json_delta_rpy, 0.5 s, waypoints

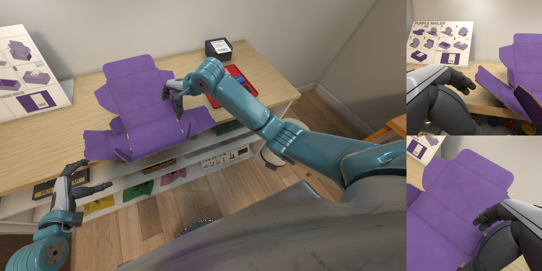R 568 -75 97, 1 32 -95, 98 18 7, 90, tips 15 -6 124, 21 99 126, 4 99 125. L 440 220 42, 53 -56 -64, -84 -46 -28, 91, tips 15 6 124, 22 -99 125, 4 -100 125. Base. Camera 156 -27 528, 49 -21 -85, -39 -92 0

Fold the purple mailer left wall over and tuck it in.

{"right": {"position": {"x": 18.5, "y": -64.8, "z": -11.7}, "rotation": {"roll": 17.7, "pitch": -0.8, "yaw": -10.2}, "grip": 0.95, "thumb": {"thumb_x": 0.1, "thumb_y": -0.6, "thumb_z": 0.0}, "index": {"index_x": 0.0, "index_y": -0.1, "index_z": 0.1}, "middle": {"middle_x": 0.0, "middle_y": 0.7, "middle_z": 0.1}}, "left": {"position": {"x": 0.0, "y": 0.0, "z": -0.3}, "thumb": {"thumb_x": 0.1, "thumb_y": -0.5, "thumb_z": -0.1}, "index": {"index_x": 0.1, "index_y": 0.2, "index_z": 0.1}, "middle": {"middle_x": 0.0, "middle_y": 0.9, "middle_z": 0.0}}}
